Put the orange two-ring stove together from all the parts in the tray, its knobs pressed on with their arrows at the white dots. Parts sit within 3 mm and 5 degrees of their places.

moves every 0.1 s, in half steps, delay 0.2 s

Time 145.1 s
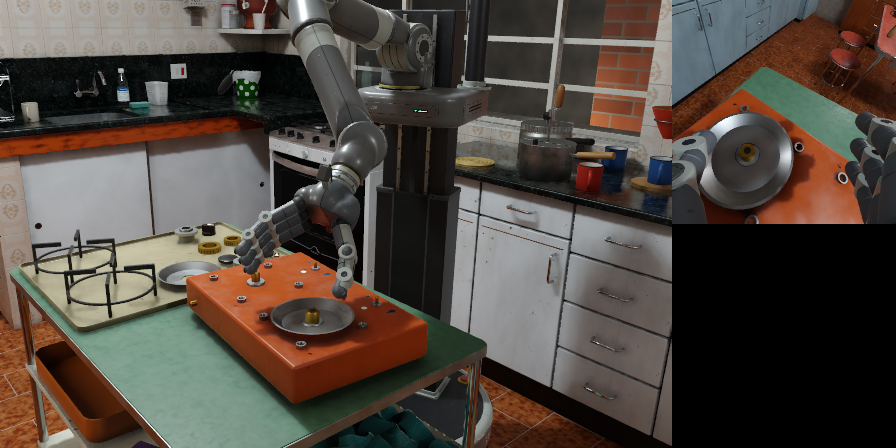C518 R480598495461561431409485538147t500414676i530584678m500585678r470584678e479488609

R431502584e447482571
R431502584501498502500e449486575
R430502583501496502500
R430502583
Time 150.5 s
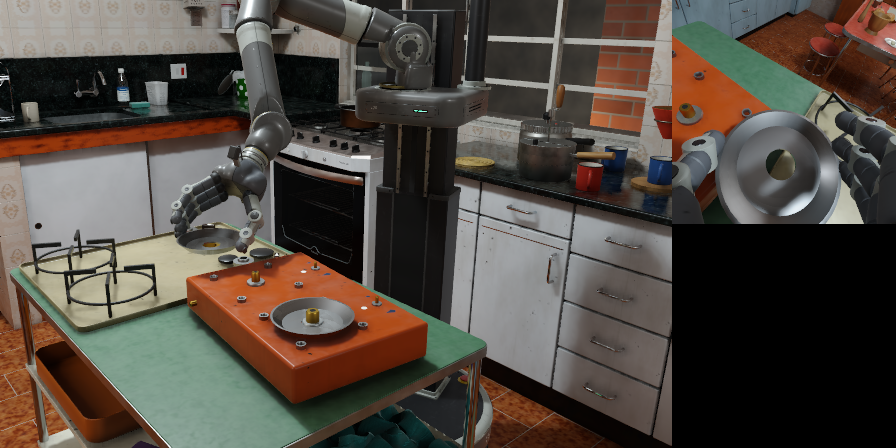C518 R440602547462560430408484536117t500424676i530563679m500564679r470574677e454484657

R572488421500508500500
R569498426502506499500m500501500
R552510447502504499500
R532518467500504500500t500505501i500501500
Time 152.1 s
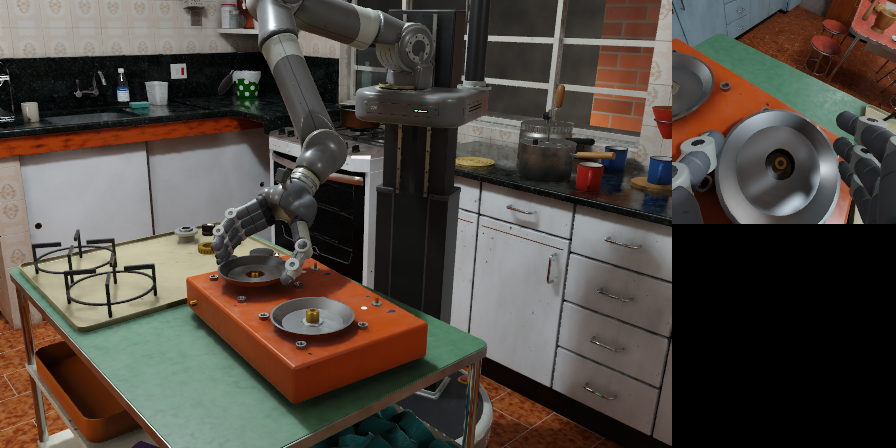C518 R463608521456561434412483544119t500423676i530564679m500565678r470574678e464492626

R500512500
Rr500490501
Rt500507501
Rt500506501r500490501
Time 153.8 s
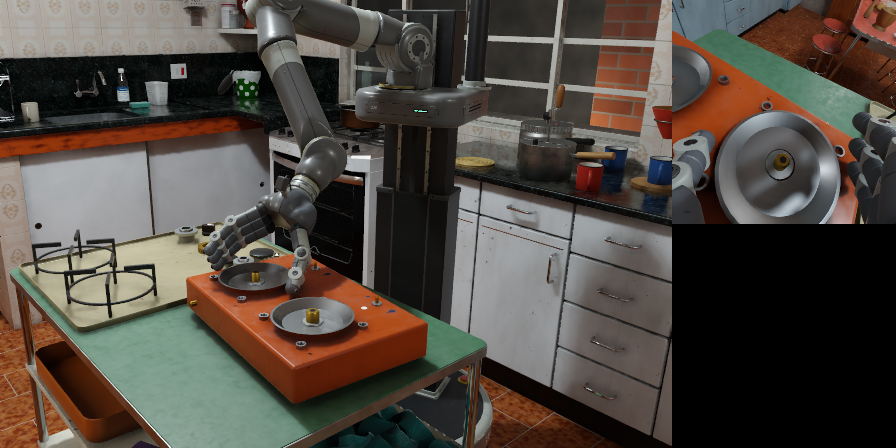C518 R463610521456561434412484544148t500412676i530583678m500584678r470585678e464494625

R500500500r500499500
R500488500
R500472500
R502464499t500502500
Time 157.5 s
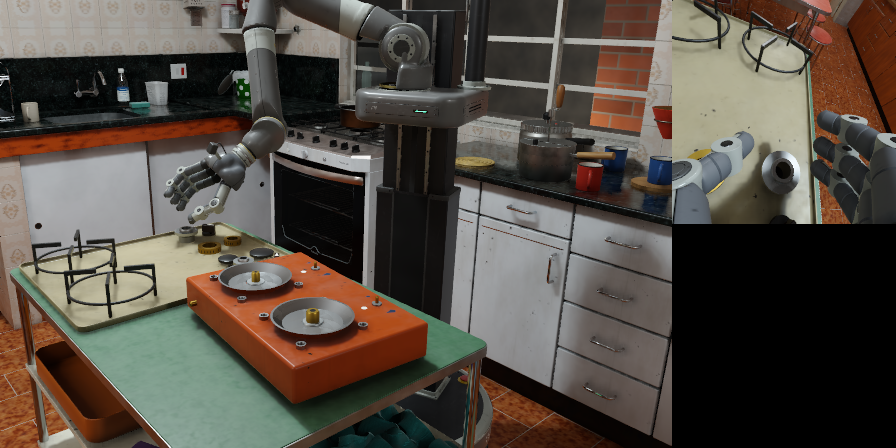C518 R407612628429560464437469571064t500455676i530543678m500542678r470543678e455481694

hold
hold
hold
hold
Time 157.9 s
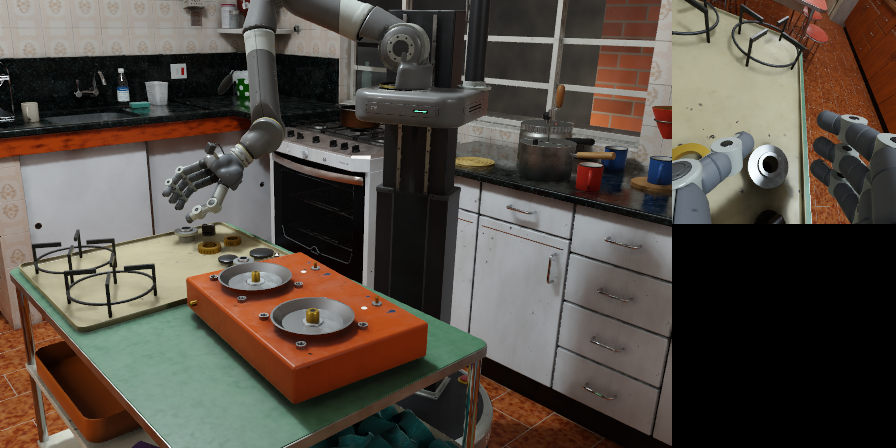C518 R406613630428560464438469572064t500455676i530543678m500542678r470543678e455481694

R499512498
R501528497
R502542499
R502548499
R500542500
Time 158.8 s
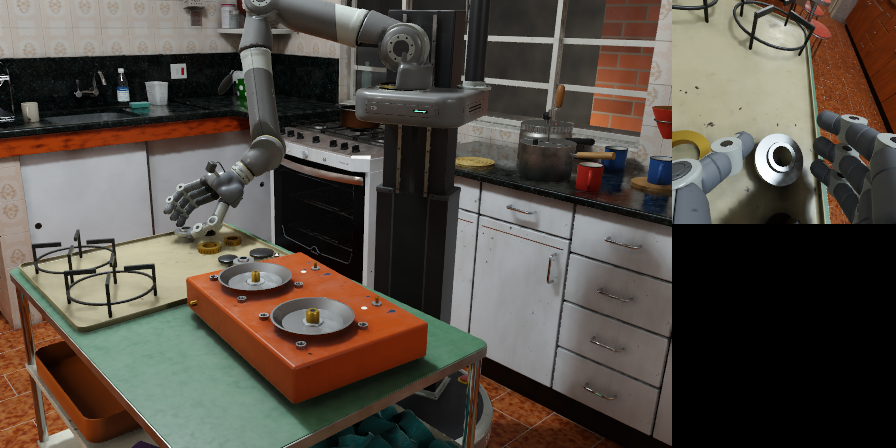C518 R406625630428560464438469572064t500455676i530543678m500542678r470543678e451493694

R500500500
hold
Rt500508500i500492500m500492500r500492500
Rt500512500i500488500m500488500r500488500
Ri500488500
Rt500501500i500499500m500500501r500500501
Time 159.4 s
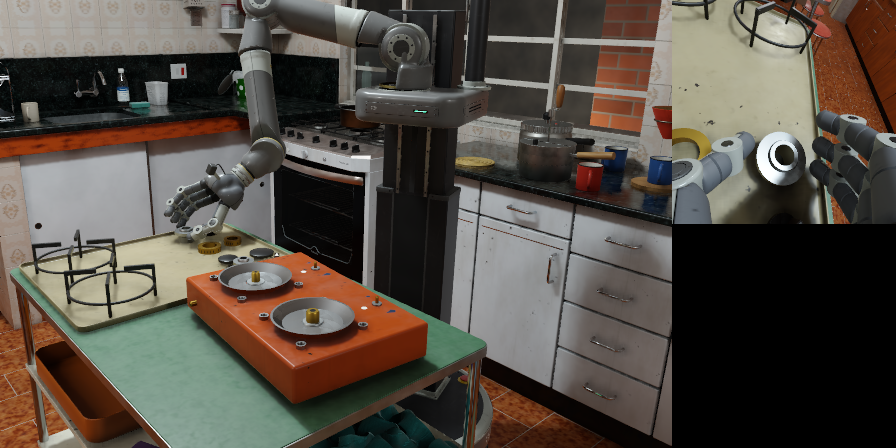C518 R406625630428560464438469572054t500460676i530537678m500537678r470537678e450493694

Rt500502499i500501500m500501500r500500499
Rt500506498i500500499m500499499r500497499
Rt500513497i500494499m500494498r500493498
Rm500494499r500493499
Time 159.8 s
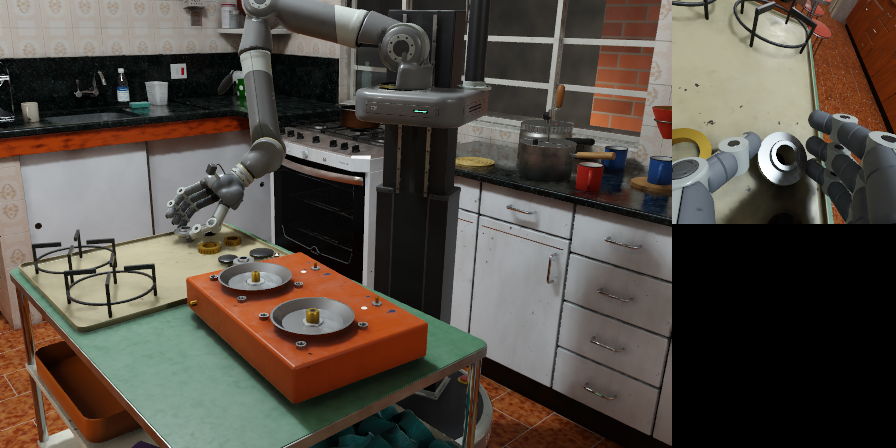C518 R406625630428560464438469572047t500463675i530534678m500534678r470535678e450493694

R500488500r500492499
R502468499i500497499m500497500r500489498
R509448485500498500500i500497500m500497500r500487498e514454497
R522434465500496500500e517442489
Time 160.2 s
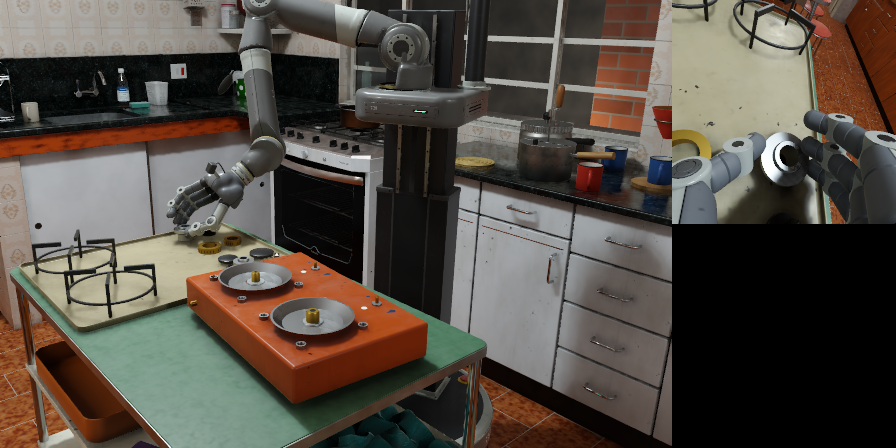C518 R406622630428560464438469572036t500469675i530528677m500528677r470537678e451490694

R536440440500492500500
R547464420501488502500
R553480412501488502500
R554484409500488500500
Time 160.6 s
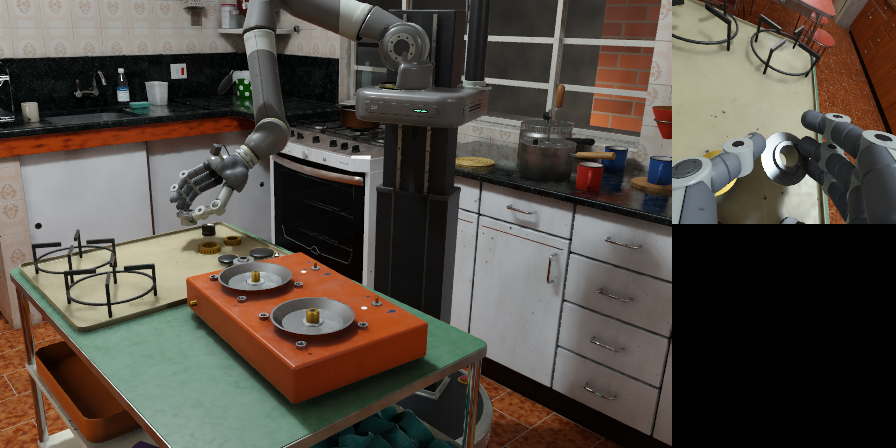C518 R413611618430560460434468568034t500468675i530526677m500526677r470536679e454481688

R556486410500486500500
R556484410501486502500
R554486411500486500500
R554484409500486500500
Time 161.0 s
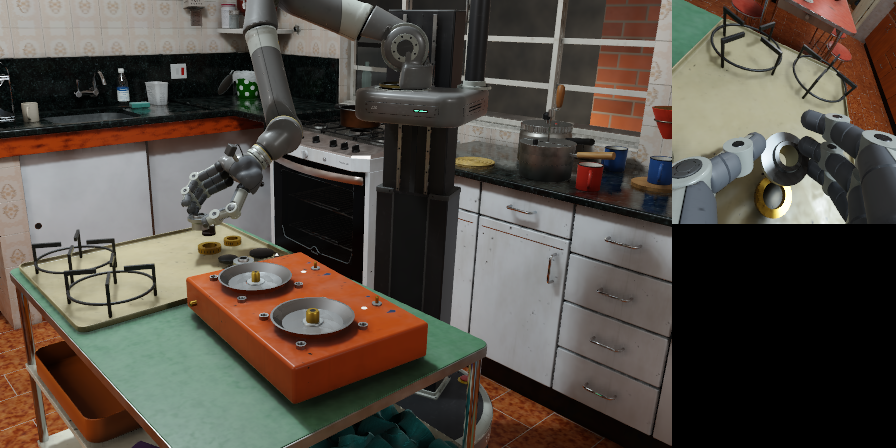C518 R425607598434559454428468561034t500468675i530526677m500526677r470536679e453480675

R554484411500488500500
R556484410500488500500
R554486411502486499500e513500441
R554484411500486500500
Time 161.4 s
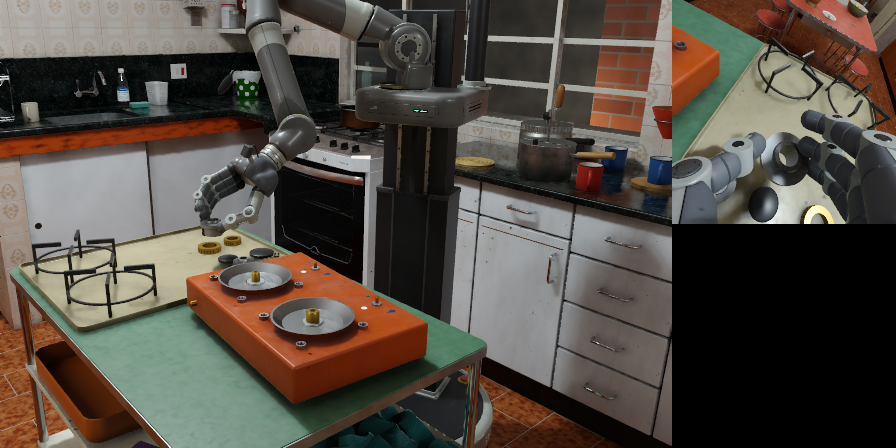C518 R437604578439559448422467554034t500468675i530526677m500526677r470536679e455479660

R555484413500486500500
R554484411501486502500t500508499i500499500m500499500r500486497
R554484411501486502500
R554484411500486500500e524502443
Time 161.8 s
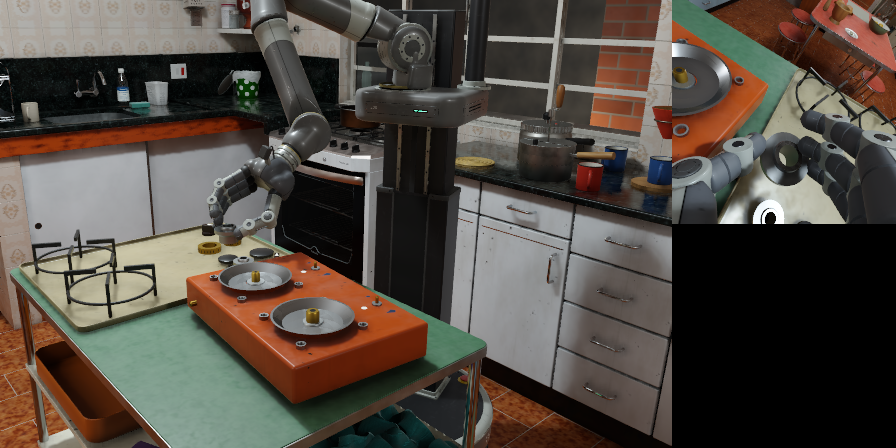C518 R449601558444560442417467545034t500468675i530526677m500525677r470536679e459479647

R554484411500488500500t500510498i500499500m500499500e522502448
R554484411502486499500e527502446
R554484411500486500500e530500447
R554484411500486500500e531502449
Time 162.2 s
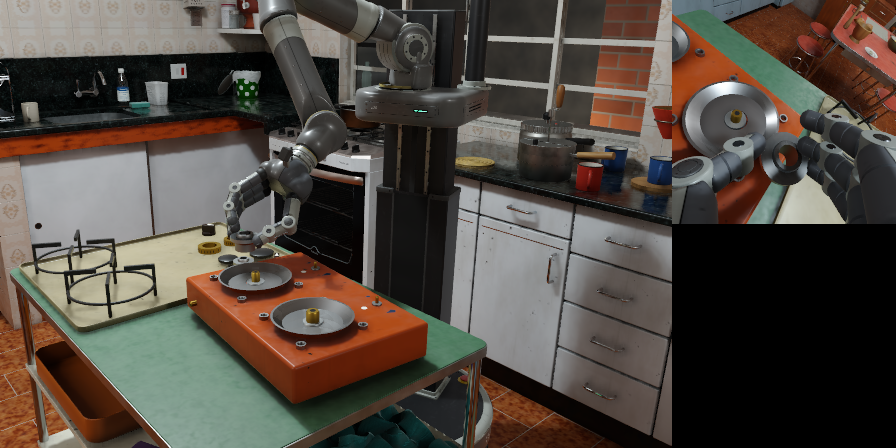C518 R461598538450560437413466537033t500468676i530525677m500524677r470536679e464479634

R554484411500486500500e533504448
R554482411500486500500e533504450
R554484411500486500500e534508451
R554484411500488500500e533510454
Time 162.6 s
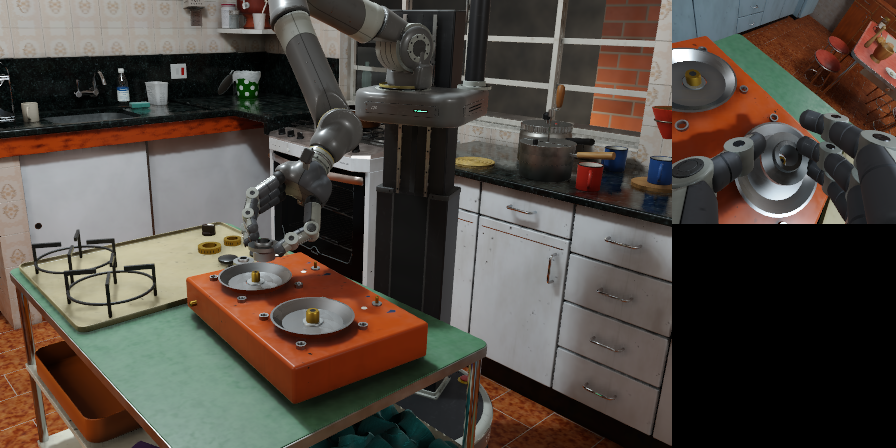C518 R471595520456560433411466529032t500468676i530525677m500524677r470536679e470480625

R553484412500488500500e537510453
R554486411500486500500e539512452
R553498413500486500500e539522452
R552512416500488500500e538536450
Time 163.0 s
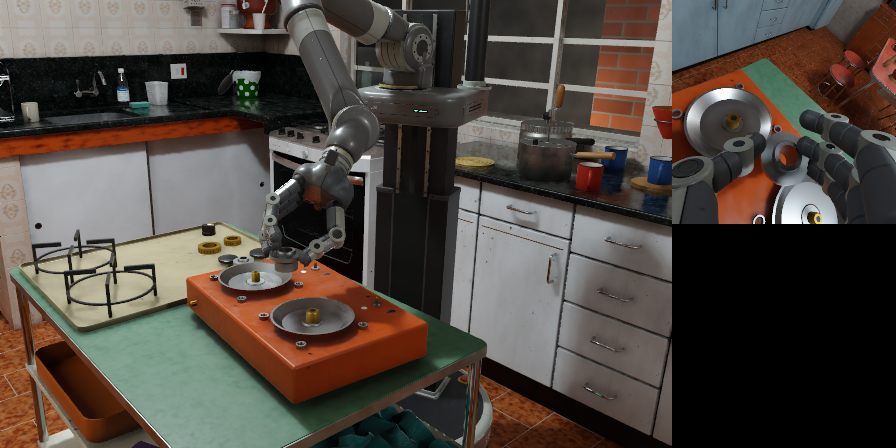C518 R485591497463560429408466519032t500468676i530524677m500524677r470536679e480482611

R540526434500490500500e528542458
R523536460500494500500e514544471
R509532485500496500500e503532486
R502516499e497516497
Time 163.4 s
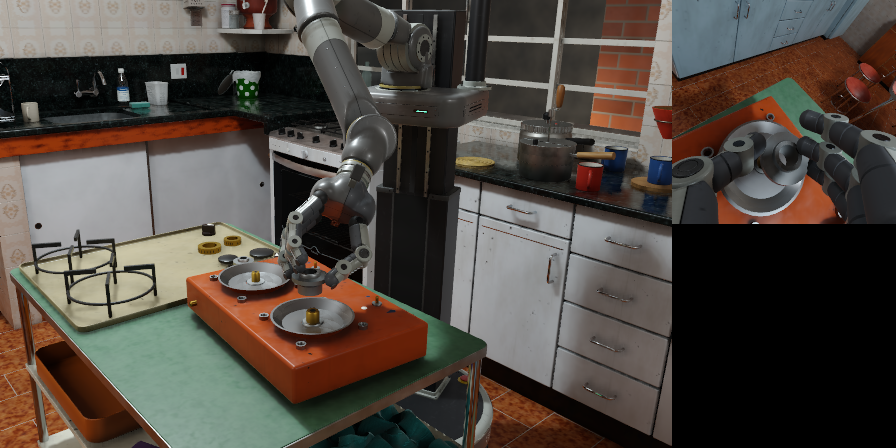C518 R494597482468560427407465512032t500468676i530524677m500524677r470536679e486491602

hold
hold
hold
R500500500
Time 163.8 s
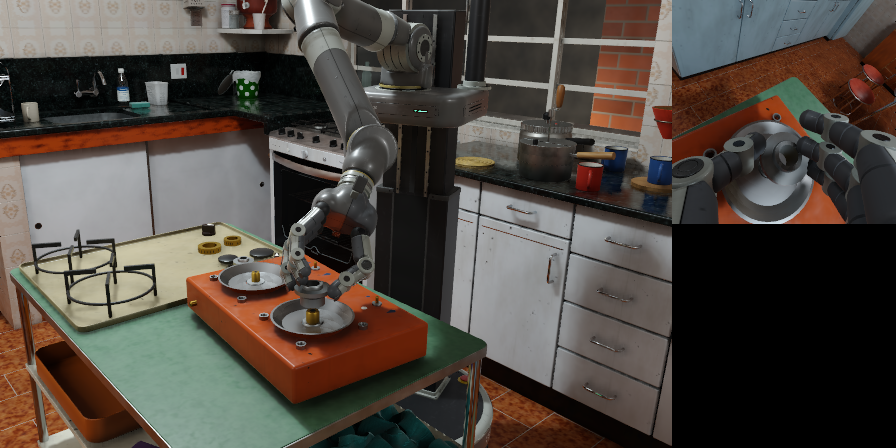C518 R494599482469560427407465511032t500468676i530524677m500524677r470536679e486493602

R500500500
R500506500
R500512500
R500520500
R500526500
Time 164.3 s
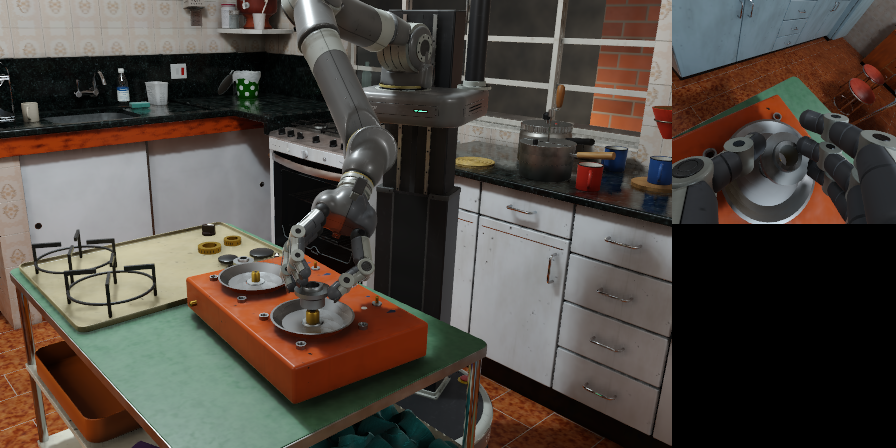C518 R494600482469560427407466511032t500468676i530524677m500524677r470536679e486494601

R498524501
R498518501
R501512502
R501508502
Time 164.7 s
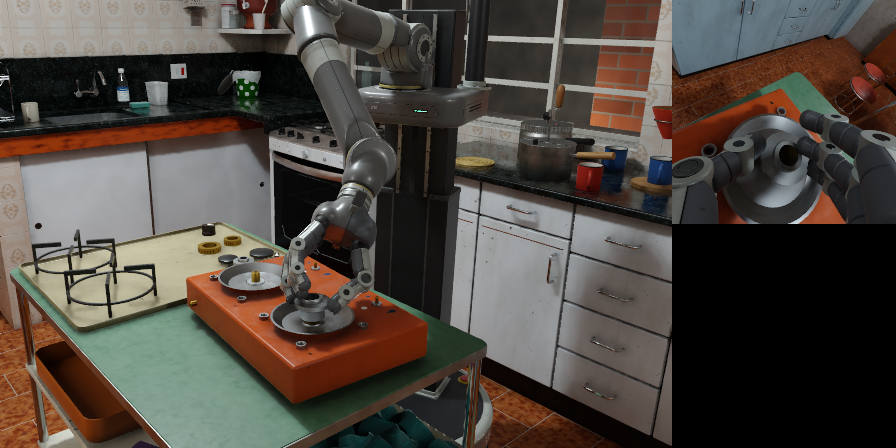C518 R494605482469560427407466511032t500468676i530524677m500524677r470536679e486497600

R500504500
hold
hold
Rt500507499r500489498
Rt500502499r500496499
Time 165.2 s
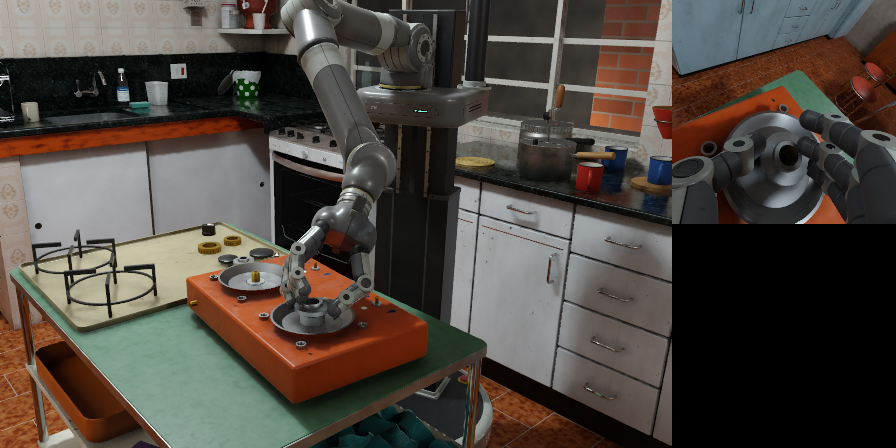C518 R494606482469560427407465511033t500468676i530524677m500524677r470536679e486499600

Rt500499500i500501500m500501500r500501500
Rt500498500i500502500m500502500r500502500
Rt500497500i500504500m500504500r500503500
Rt500496500i500505500m500505500r500504500
R500502500t500488500i500515501m500515501r500511499
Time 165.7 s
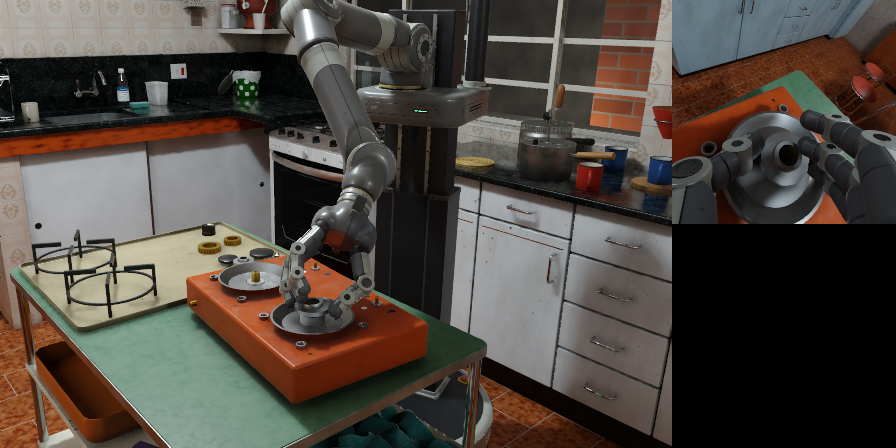C518 R494606482469560427407466511036t500466676i530526677m500526677r470538679e486499600

Ri500515501m500515501r500508499
Rt500492500m500512501r500503499
Rr500497500
R500496500r500497500
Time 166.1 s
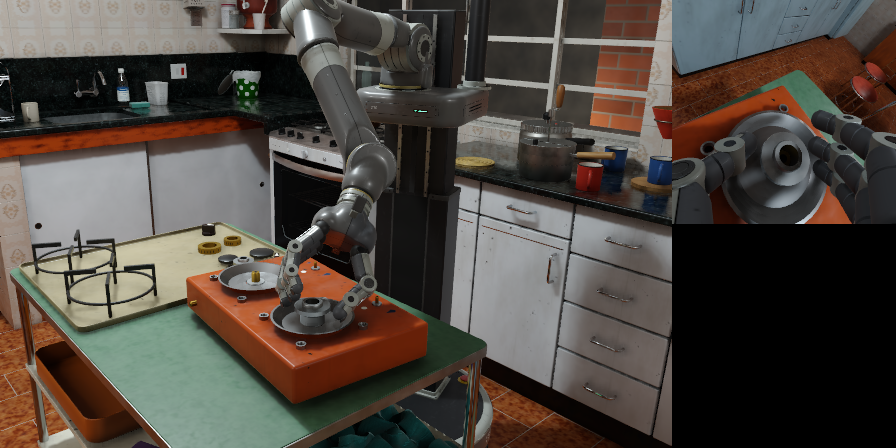C518 R494607482469560427407465511061t500456676i530541678m500540678r470546678e486499600

R499478503
R497456508500502500500m500501500
R485444532500504500500e482452529
R472448559500506500500e469446545
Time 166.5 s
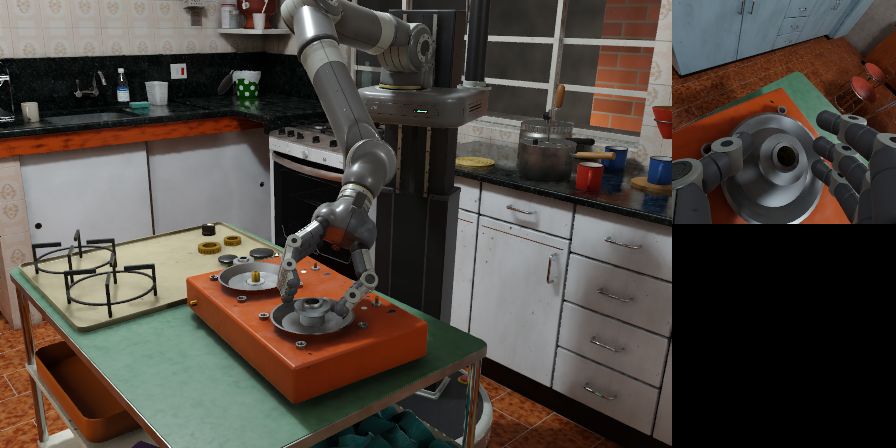C518 R493602483469560427407465512063t500455676i530542678m500542678r470544678e486495601

R460472583500508500500
R457498595500508500500
R456510598500508500500
R454510599501510502500e457484554
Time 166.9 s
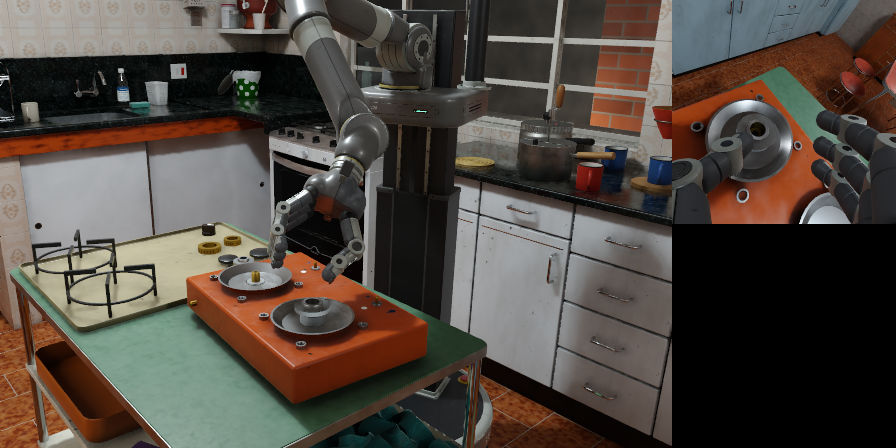C518 R486595499465560428408466516064t500455676i530542678m500543678r470544678e478485612

R453510601501510502500
R452510599500510500500
R454510599502510499500
R454512599503508501500e468490559
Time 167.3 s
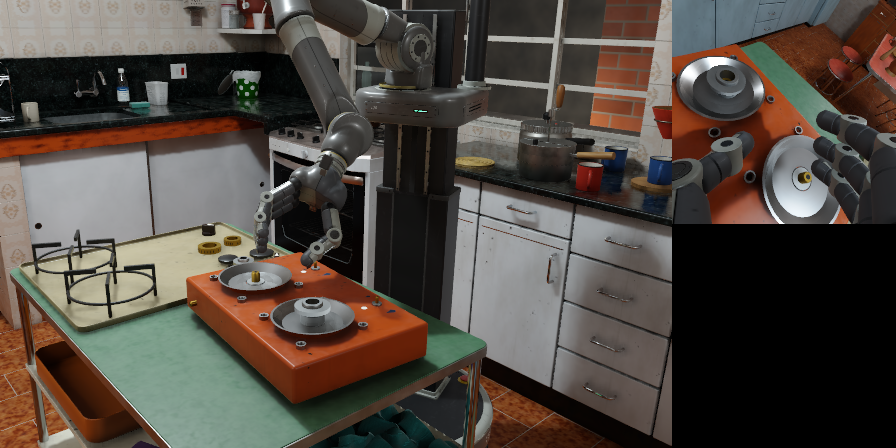C518 R476597521459560431409465523064t500455676i530542678m500543678r470544678e469481624

R454510599501508502500e467494561
R454508599501510502500e469494562
R456508598501510502500
R456512598500510500500
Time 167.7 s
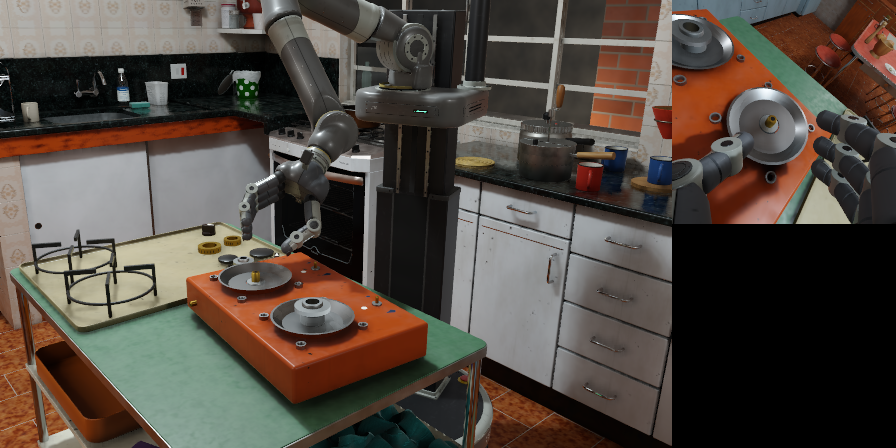C518 R466599544455560434411464529064t500455676i530542678m500543678r470544678e462479638

R454514599500510500500
R454516599503508501500
R456528594503508501500
R462540582500508500500e471536557
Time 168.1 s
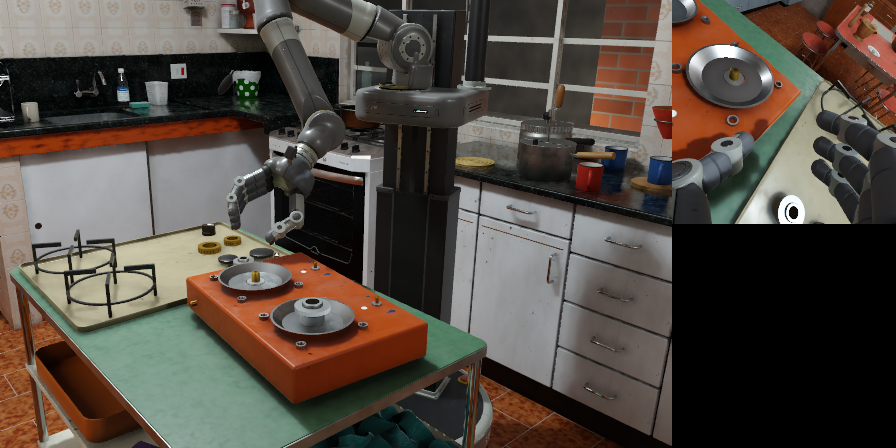C518 R457602563451560438413464534064t500455676i530542678m500543678r470544678e458479649

R475548556500506500500e472550537
R485546528
R495528509
R501508502
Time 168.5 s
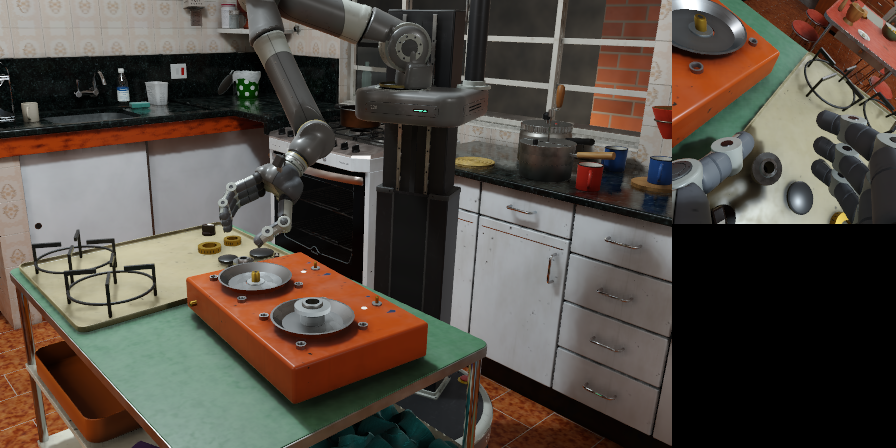C518 R450610578448561440415464538064t500455676i530542678m500543678r470544678e453484660

hold
hold
Rt500504500i500496500m500496500r500496500
Rt500505500i500495500m500495500r500495500
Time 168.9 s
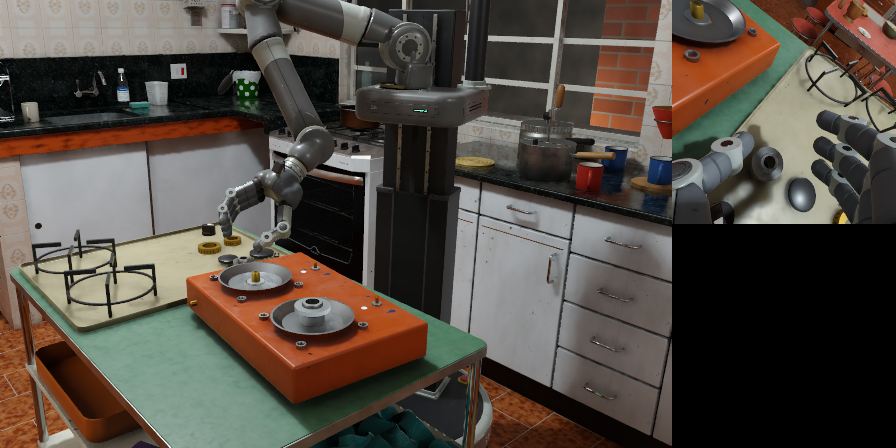C518 R450613579447561440415463538064t500455676i530542678m500543678r470544678e452488661

Rr500495500
Rt500501500i500500501m500500501r500499500
Rt500509498i500496499m500496499r500495499
Rt500502500i500498500m500498500r500497500
Rt500509498i500495499m500495499r500495499
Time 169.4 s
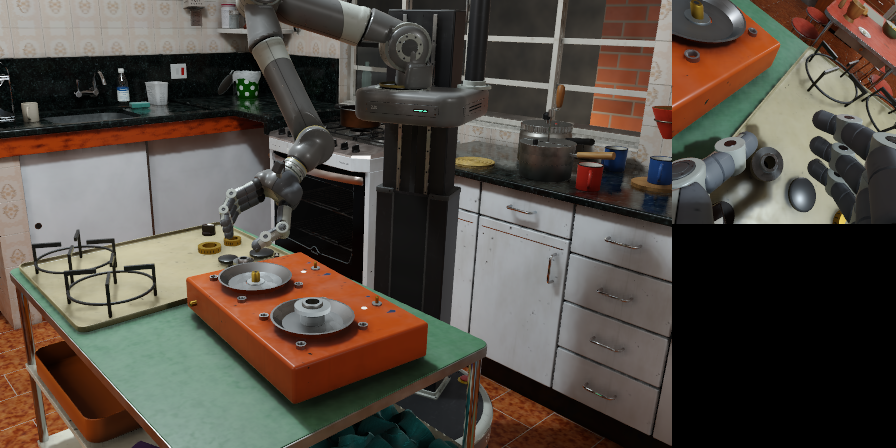C518 R450613579447561440415463538057t500459676i530539678m500539678r470539678e452488661

Rt500498501i500500501m500500501r500500501
R500502500
R500512500
R499526498
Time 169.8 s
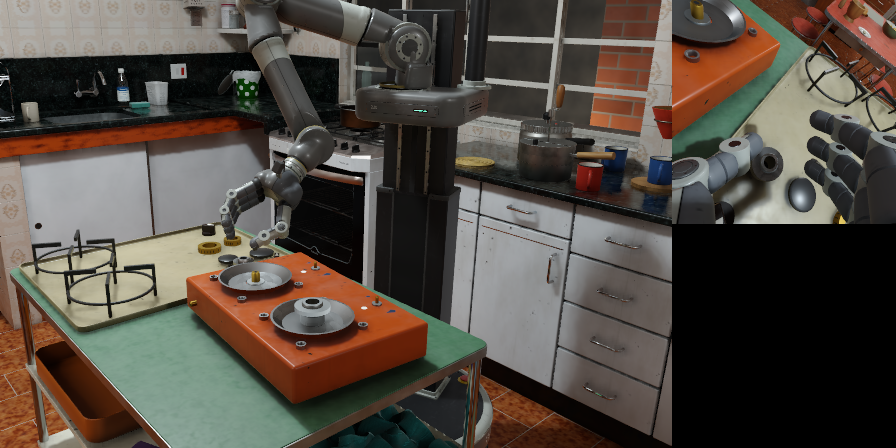C518 R450613579447561440415463538050t500463675i530536678m500536678r470536678e452488661

R499540498t500499500
R500548500
R500542500
R501532502
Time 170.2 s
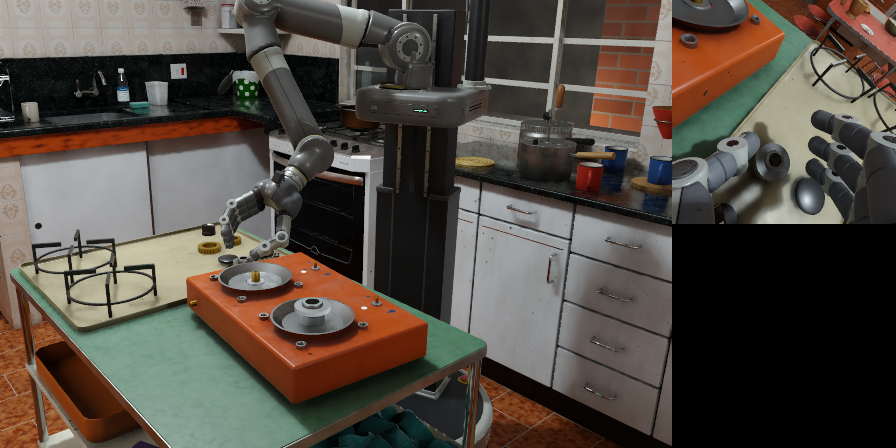C518 R450620579448561440415463538052t500461676i530537679m500537678r470537679e450493660

R500518500
hold
hold
hold
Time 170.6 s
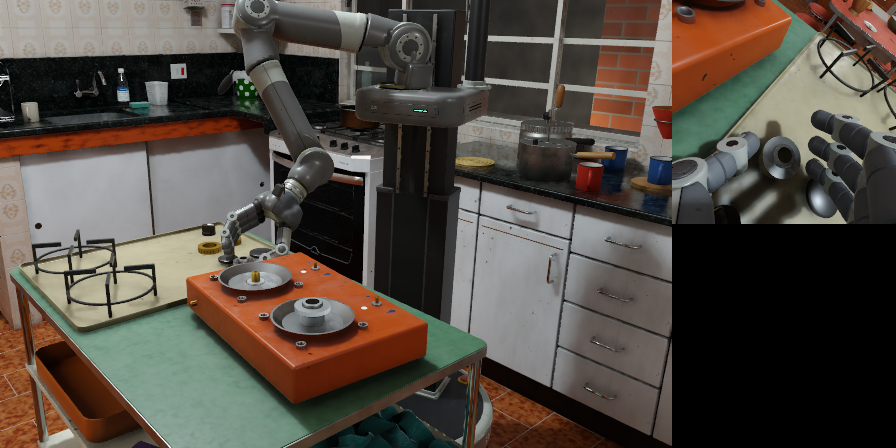C518 R450625579447561440415463538052t500461676i530537679m500537678r470537679e449501658

hold
Rt500504500i500495500m500495500r500495500
Rt500512500i500487500m500487500r500487500
Rt500512500i500487500r500487500
Rt500512500i500493500m500489500r500493500
Rt500499500i500494500
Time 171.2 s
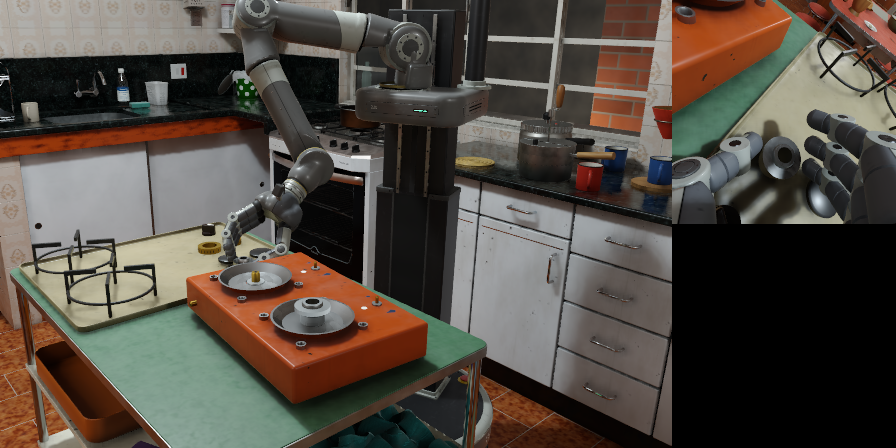C518 R450625579447561440415463538040t500467676i530530679m500530679r470530679e449501658

Rt500503498i500498499m500499499r500496498
Rt500507497i500496498m500499498r500492497
Rt500512496i500496498m500497498r500492497
R501496502
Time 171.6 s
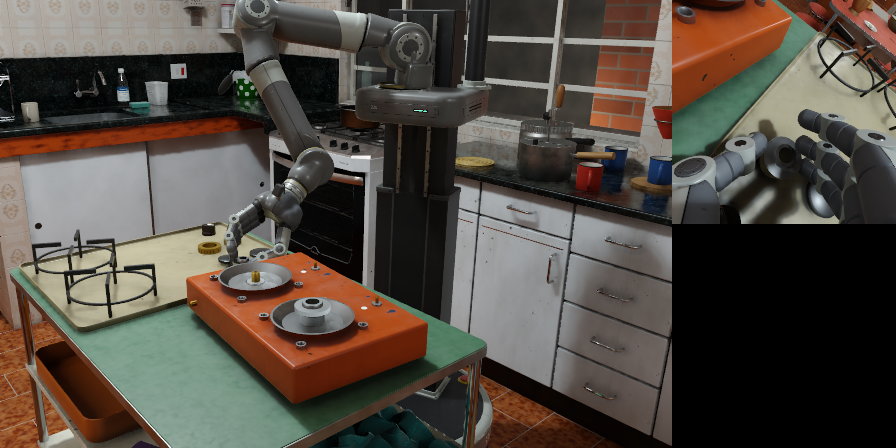C518 R450625579447561440415463538029t500471676i530522678m500523678r470527678e449501658

R500480500i500497499r500491498
R501460497m500498500r500489498
R504436488t500508498r500488497
R507420474501498502500
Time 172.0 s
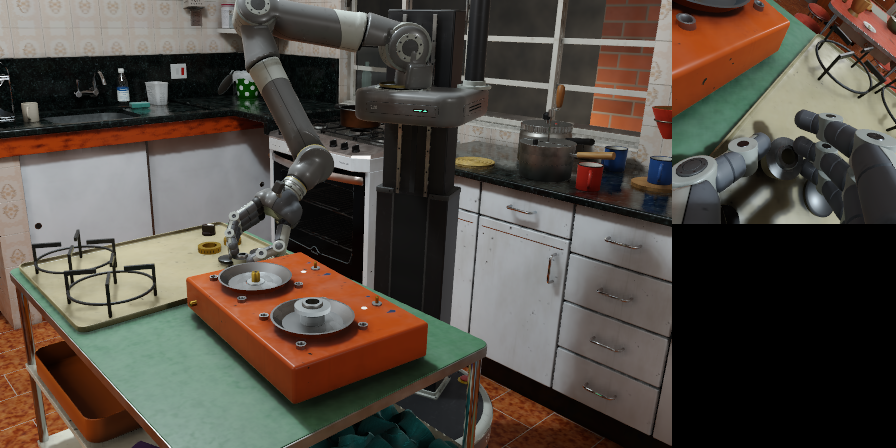C518 R450621578448561440415463538023t500474675i530519676m500520677r470529679e450496659

R516426448501494502500
R523442428501492502500
R523460413501492502500
R525470408501490502500
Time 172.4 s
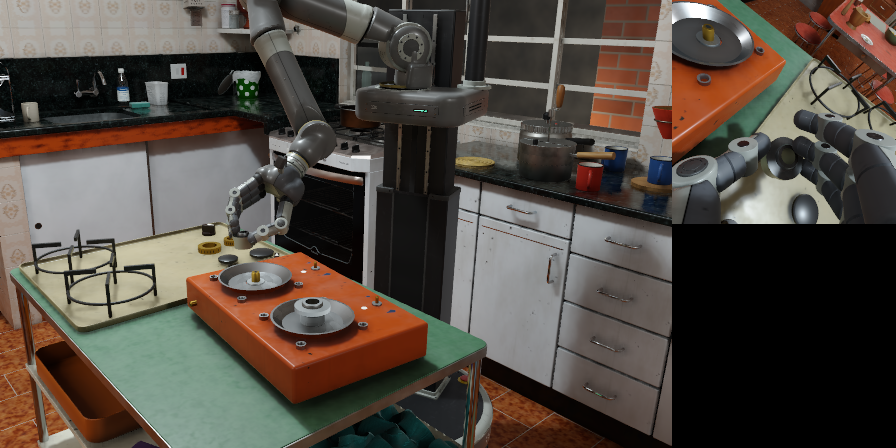C518 R453606568449560439414462534023t500473675i530518676m500519677r470528679e456482653

R527474407501490502500e527488444
R527476407503490503500t500509497i500499500m500498499r500487496e527490446
R527478407503490503500e531490444
R527478407501490502500
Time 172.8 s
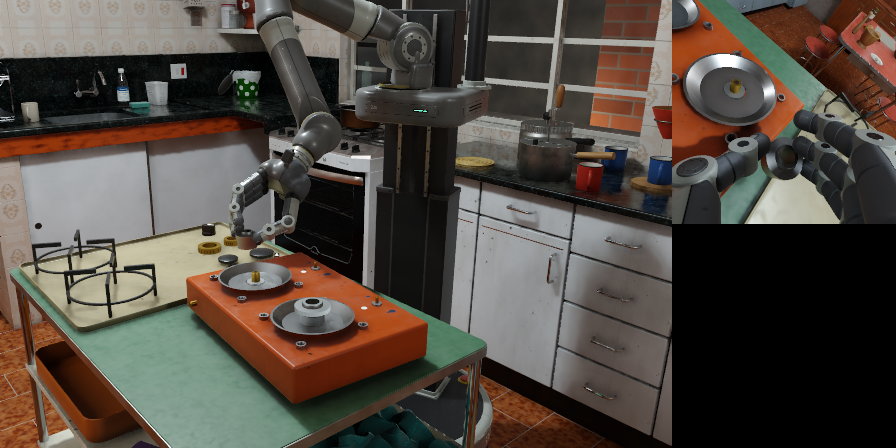C518 R459600547453560436412460527022t500473675i530518676m500519677r470528679e462478641

R528482409501490502500
R525488414501490502500
R519502436
R512514461500496500500
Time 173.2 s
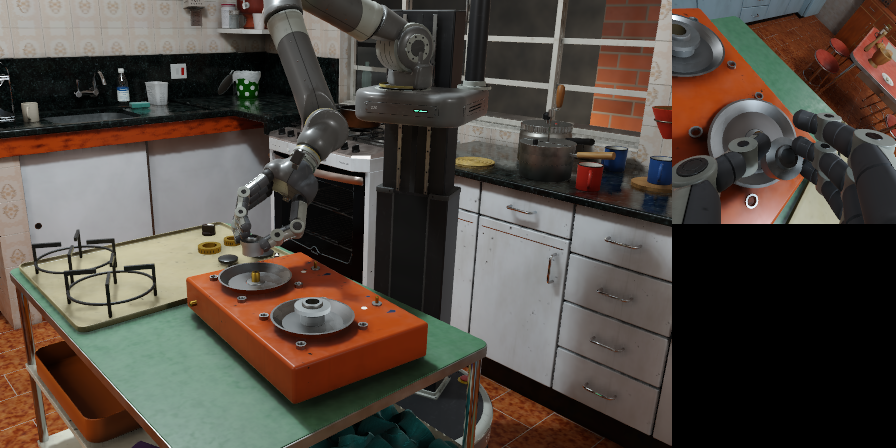C518 R464597527457560433411459520022t500473675i530518676m500519676r470528679e469477629

R504512483
hold
hold
hold
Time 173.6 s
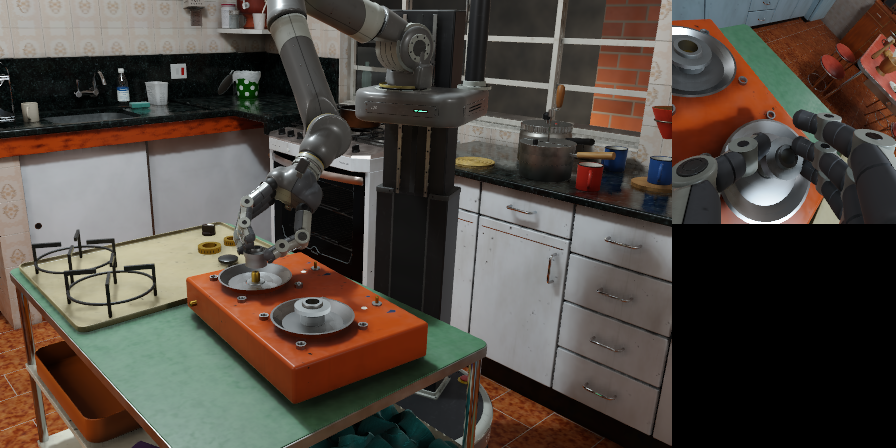C518 R466599522458561433411459519022t500473675i530518676m500519676r470528679e470480625

R498506501502500499500
R496512500504500498500
R498520501
R500526500
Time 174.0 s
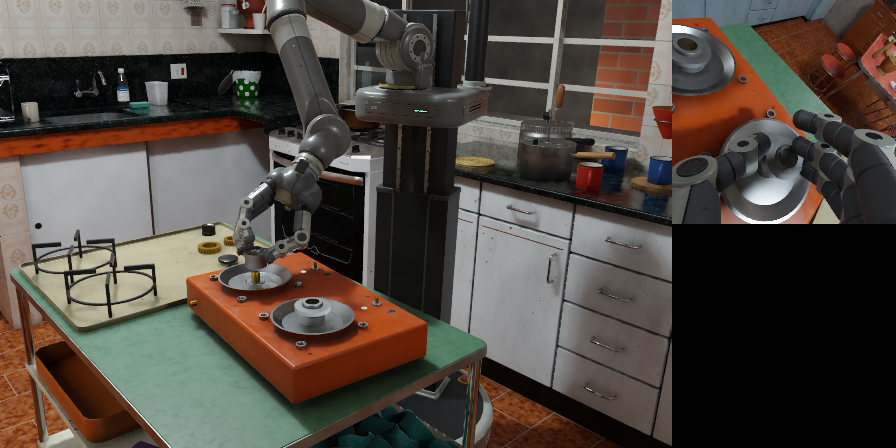C518 R465600522458562433411459518022t500473675i530518676m500519676r470528679e470480624

R500526500e488528498
R500520500
R501514502
R501510502
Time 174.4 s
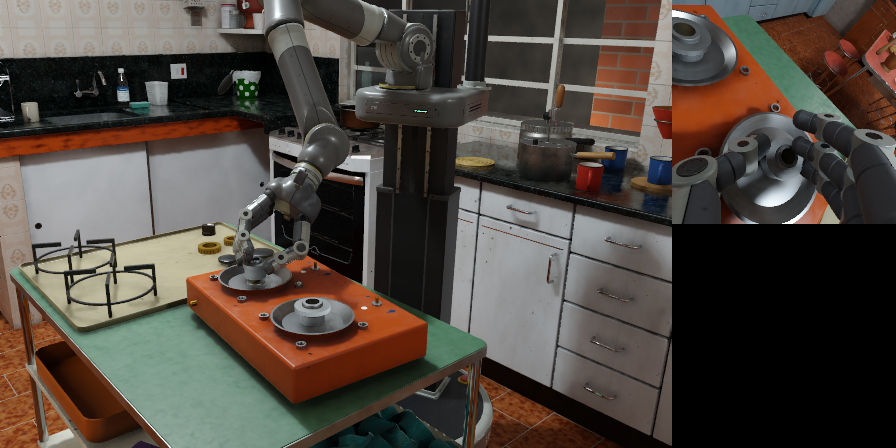C518 R465605522458562434411459518022t500473675i530518676m500519676r470528679e468485623

hold
hold
hold
hold
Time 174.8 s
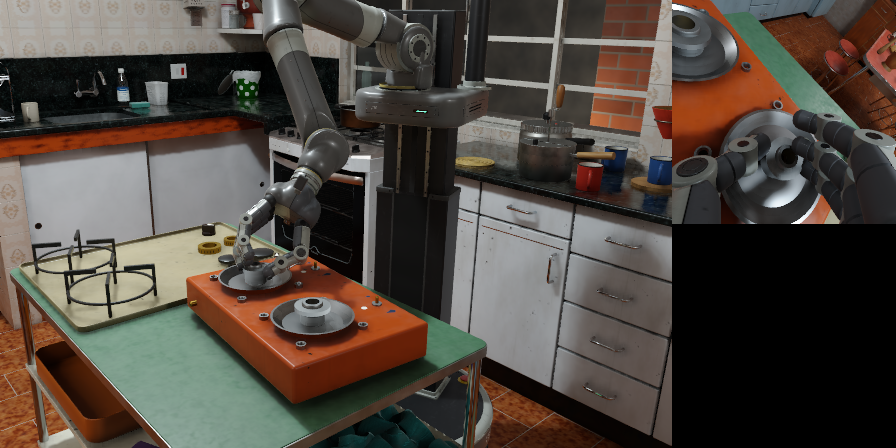C518 R465607522458562433411459518022t500473675i530518676m500518676r470528679e468487623

hold
hold
R501498502
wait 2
Rt500506498m500499500r500490497
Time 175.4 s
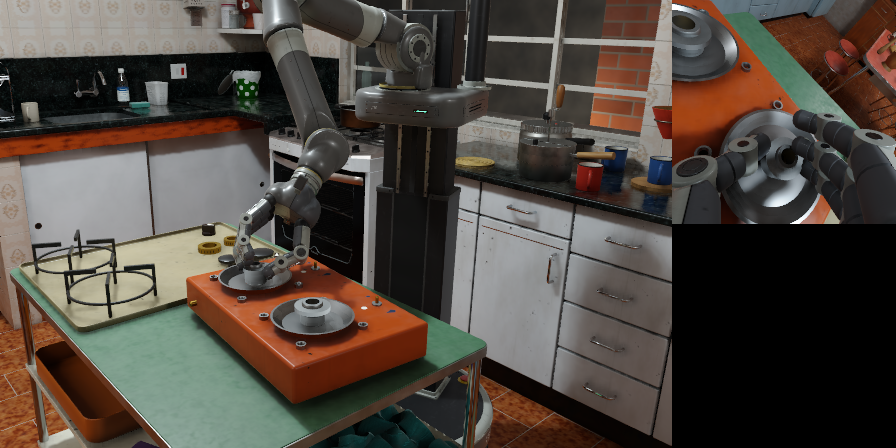C518 R465607522458562433411459518022t500473675i530518676m500518676r470528679e468487623

Rt500502499m500499500r500497499
Rt500499500i500501500m500501500r500501500
Rt500498500i500502500m500503500r500502500
Rt500497500i500504500m500504500r500503500
Rt500496500i500505500m500505500r500504500
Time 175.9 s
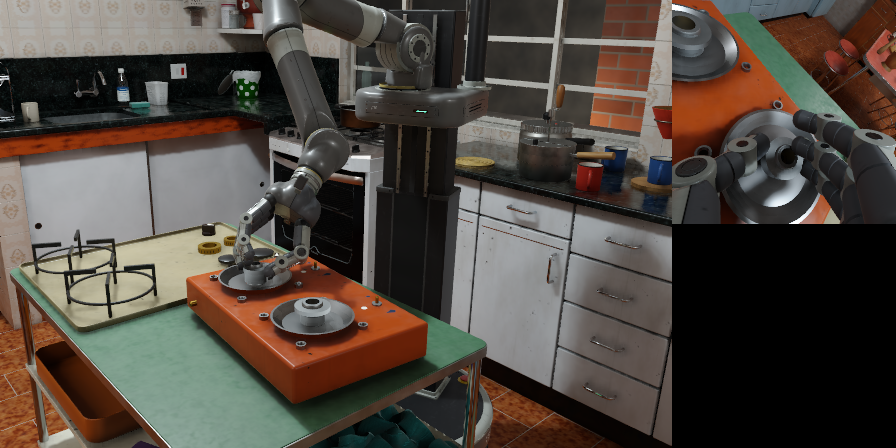C518 R465607522458562433411459518023t500472675i530518676m500518676r470529679e468487623

R500500500t500486500i500517501m500516501r500511499
Ri500518502m500517502
Rt500490500i500516501m500515501r500507499
Rm500508501r500502500
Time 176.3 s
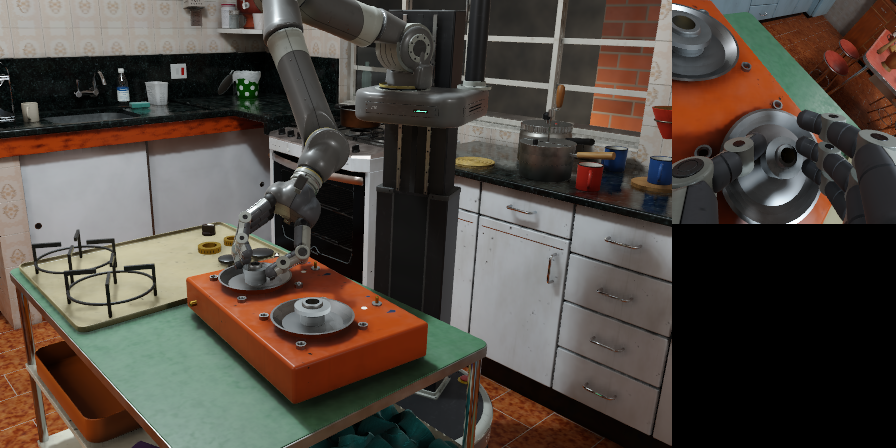C518 R465607522458562433411459518041t500464675i530528677m500529677r470536678e468487623

Ri500504500
hold
R500496500
R500480500
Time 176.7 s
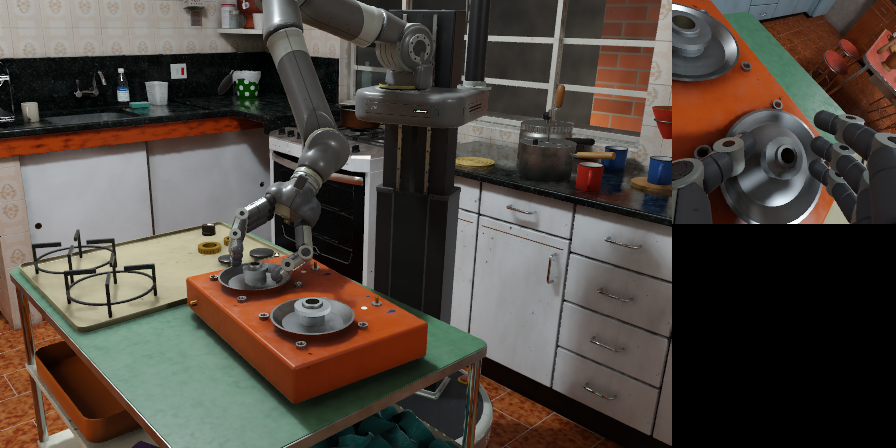C518 R465607522458562433411459518059t500458675i530540678m500540678r470541678e468487623

R498462505
R487450527497502499500
R476452553497504499500
R466476575496506500500
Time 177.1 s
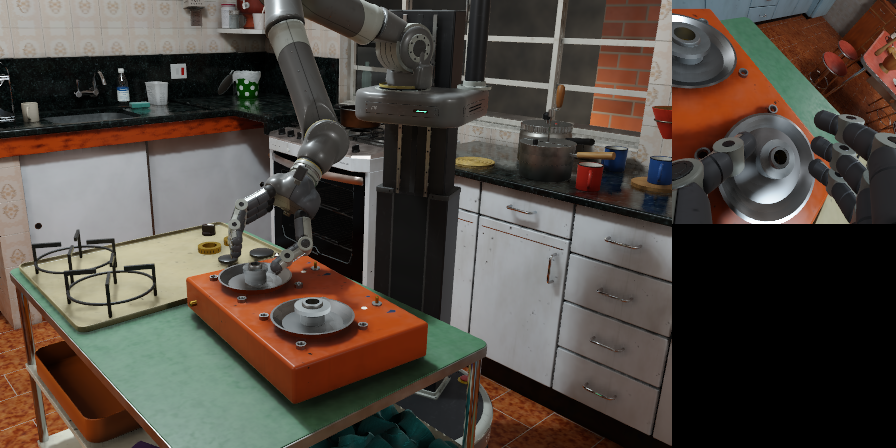C518 R464599524458561433411459519059t500458675i530540678m500540678r470540678e468480627

R460504588496508500500e464500565
R457518591496510500500e458516567
R458520593494510500500
R460518592494508500500
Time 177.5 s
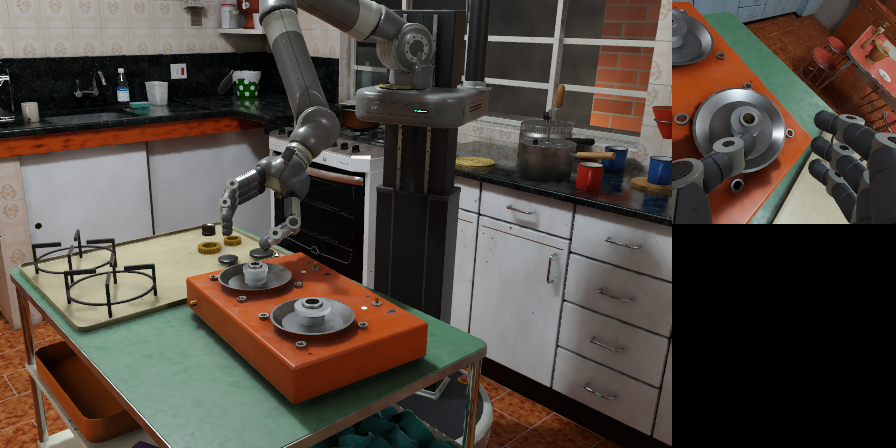C518 R456598542454560434412460526059t500458675i530540678m500540678r470540678e462477641

R458518593496508500500
R458520593496508500500
R457520591494508500500
R458518593493508499500
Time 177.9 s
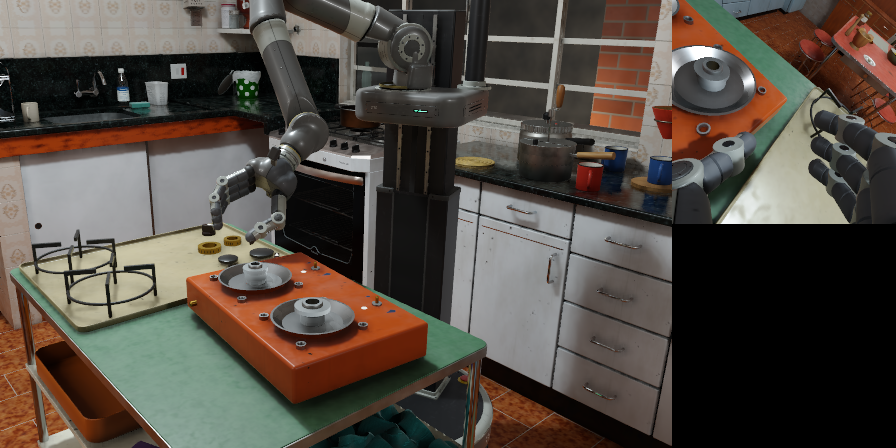C518 R447602563450557435414462532059t500458675i530540678m500540678r470540678e455480656

R458518593495510498500
R460518592496510500500
R459518590496508500500
R457518591496508500500
